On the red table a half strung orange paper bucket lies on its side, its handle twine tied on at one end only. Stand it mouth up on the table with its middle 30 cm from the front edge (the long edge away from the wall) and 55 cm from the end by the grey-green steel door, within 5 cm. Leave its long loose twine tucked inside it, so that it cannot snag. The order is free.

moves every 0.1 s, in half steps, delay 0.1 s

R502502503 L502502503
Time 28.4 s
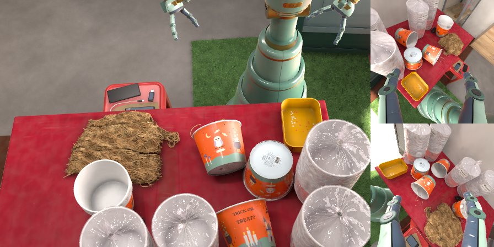C560 R483735458539568438442465426083t500451596i500549597e464750531 L575731450437567462436482574083t500550596i500451597e652741471

hold
hold
R501500502
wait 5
Rt500501500i500499500
R498506501502504499500t500508499i500489497
R493514497503508498500t500512496i500488496
R486526492507514493500t500511494i500489493
R479534489510520489500t500510492i500488490
R475544487511526488500t500513491i500489491
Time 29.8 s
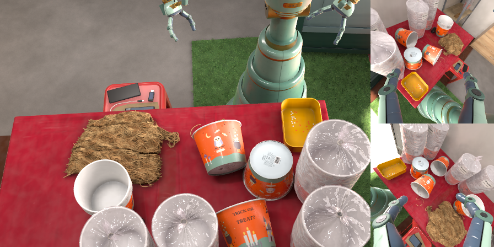C560 R481738457537569438437469429064t500462594i500536594e465750531 L575731450437567462436482574083t500550596i500451597e652741471

R472552485516530488500t500511493i500490494
R472556485518530487500t500508496i500490497
R474558485518530487500t500509498i500490499
R478562488519532488500t500513498i500495498
R479564489519530488500t500519493i500486492
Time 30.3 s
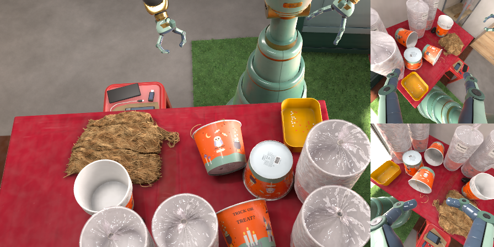C560 R473752452529574439417488445033t500477584i500521585e466752533 L575731450437567462436482574083t500550596i500451597e652741471

R482566490519530488500t500502500i500496499
R487566491518528491500t500505497i500485492
R491556494516524495500t500493504i500503504
R495546496514518496500t500501500i500493499e494490494
R498540497511516495500t500495503i500508505
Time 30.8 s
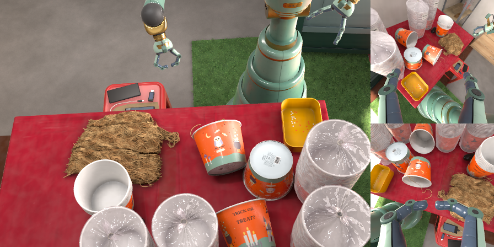C560 R468769449521581446405504469007t500489582i500507579e466752533 L575731450437567462436482574083t500550596i500451597e652741471

R499544498511516495500i500506503
R501558497516520495500
R502572496521524496500
R507580496524528497500
R512584497525528499500
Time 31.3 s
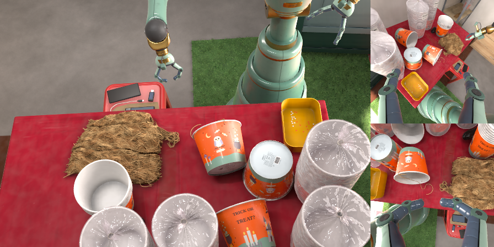C560 R467784448516588455401512488019t500484585i500515585e465752530 L575731450437567462436482574083t500550596i500451597e652741471

R518584498526526500500
R523586500527526502500
R529586501527526505500
R533584500526524507500
R535576499522520510500
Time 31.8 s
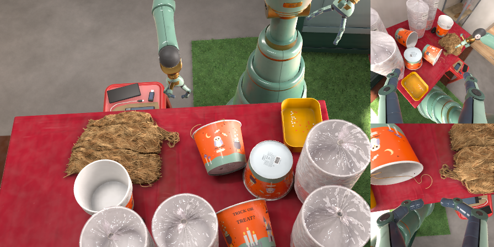C560 R472808447507597476402511517020t500484585i500515585e467756520 L575731450437567462436482574083t500550596i500451597e652741471

R533564500520516509500
R524546501514510508500
R514528500509506506500
R508514502
hold
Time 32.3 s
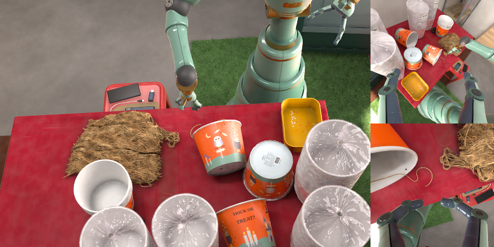C560 R479823447497600492405500530020t500484585i500515585e474766512 L575731450437567462436482574083t500550596i500451597e652741471

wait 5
R502502503
hold
hold
hold
R501504502 L501506502
R501516502e506522501 L501518502e501510497
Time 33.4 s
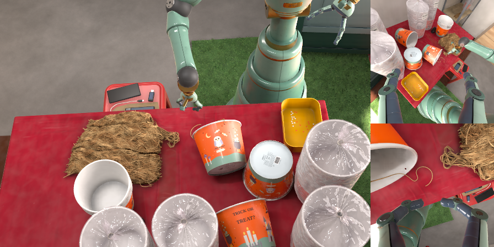C560 R479823447497600492405500531020t500484585i500515585e475766512 L575731450437567462436482574083t500550596i500451597e652741471

R501532502e511546503 L501532502e501524494
R501546502e514558503 L501544502e502536496
R501554502e519560500 L501554502e503544501
R499548503e514554500 L502550503e503542501
R499540503e509548499 L502542503e501536494
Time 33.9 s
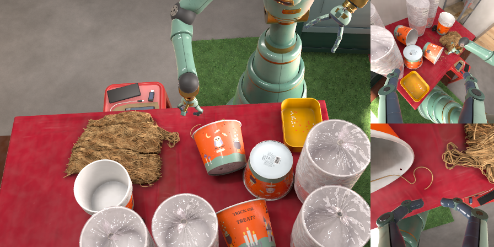C560 R480833447497600492405500531020t500484585i500515585e478778513 L575741449437567462436482574083t500550596i500451597e653749472

R501540502e509548499 L501540502e500534493
R501540502e511550498 L501542502e500536493
R501540502e512550500 L502540503e500536493
R500540500e513552499 L502540503e500536493
R500532500e513552499 L499532503e498530489
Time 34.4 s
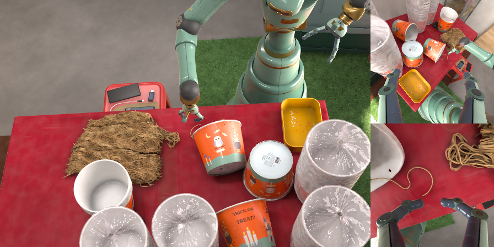C560 R479844447497600492405500531020t500484585i500515585e481792513 L575752449437567462436482574083t500550596i500451597e653760471

R501516502e514540500 L499518503e497518488
R501506502e512520500
hold
L502502503
hold
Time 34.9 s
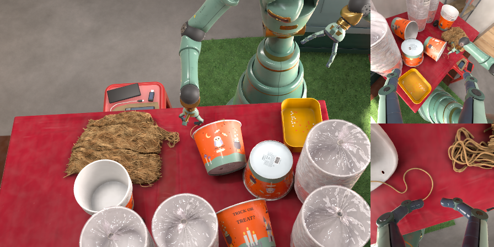C560 R479848447497600492405500531020t500484585i500515585e484801514 L575756449437567462436482574083t500550596i500451597e653765469

Rt500502500i500499500
R501506502t500503499i500497499
R500510500t500505498i500494497
R500520496t500501499i500498499
R499530494t500503499i500495498
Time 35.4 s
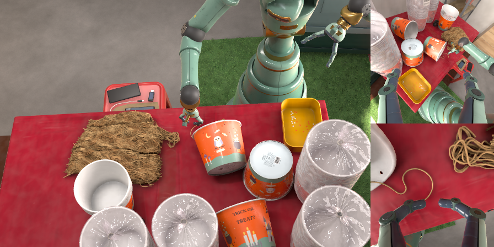C560 R479850447497600492405500531013t500488583i500512583e485801513 L575756450437567462436482574083t500550596i500451597e653765469

R499536494t500498501i500502502
R499538494
R500534496t500498501
R499526498
R500516500
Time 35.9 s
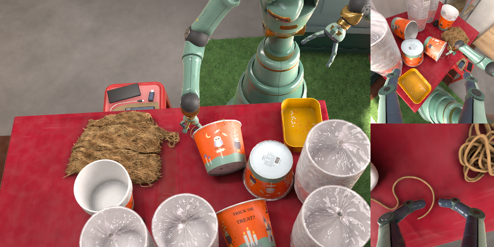C560 R479859445497600492405500531015t500486584i500513585e488803510 L575756450437567462436482574083t500550596i500451597e653765469

R500510500
R501506502499502498500
hold
R501502502500500500500
Rt500501500i500499500
Rt500505500i500495500
